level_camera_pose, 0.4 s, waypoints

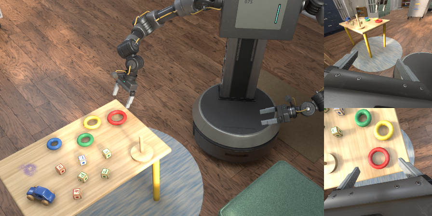R -214 1315 1419, -37 89 -28, -61 0 80, 110. L 495 1340 1314, -94 33 7, 18 31 93, 110. Camera 1896, 0 70 72, 100 0 0
R447829605463589472439500580110 L624835579406533507518531593110

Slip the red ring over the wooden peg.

R446842604463589472440500580110 L624847579406533507518531593110
